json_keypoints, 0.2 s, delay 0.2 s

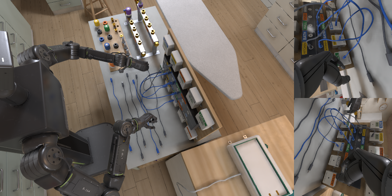R 494 -140 174, 59 -45 -67, 61 80 0, 12, tips 13 22 104, 13 57 105, 6 36 62, -8 34 55, -18 32 50. L 578 270 98, 59 46 -67, -61 79 0, 12, tips 12 -22 104, 13 -57 105, 6 -36 62, -8 -34 55, -18 -33 50. Base. Camera 381 -348 1046, 13 38 -92, 95 -31 0
{"right": {"points": [423.5, -86.0, 254.3, 484.4, -152.8, 173.8, 503.8, -127.4, 173.8], "thumb": [12.8, 22.1, 104.2], "index": [12.7, 56.9, 105.0], "middle": [5.6, 36.4, 62.1], "ring": [-8.2, 34.1, 55.5], "little": [-17.9, 32.5, 50.0]}, "left": {"points": [507.8, 215.4, 177.9, 568.2, 282.9, 97.5, 587.8, 257.6, 97.5], "thumb": [12.4, -22.0, 104.2], "index": [12.7, -57.1, 105.4], "middle": [5.6, -36.2, 62.4], "ring": [-8.4, -34.1, 55.3], "little": [-18.2, -32.5, 50.2]}, "base": [0.0, 0.0, 0.000]}

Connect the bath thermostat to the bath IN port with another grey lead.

{"right": {"points": [478.6, -85.1, 203.4, 513.4, -169.1, 123.5, 540.2, -151.7, 123.3], "thumb": [12.8, 21.4, 104.5], "index": [12.7, 57.6, 105.5], "middle": [5.6, 36.3, 61.3], "ring": [-8.2, 34.0, 54.8], "little": [-17.7, 32.5, 50.1]}, "left": {"points": [531.5, 218.4, 165.2, 565.9, 302.7, 85.4, 592.8, 285.6, 85.3], "thumb": [12.5, -21.7, 104.3], "index": [12.7, -57.5, 105.6], "middle": [5.6, -36.6, 62.2], "little": [-18.0, -32.5, 50.2]}, "base": [-0.2, 0.0, 0.000]}
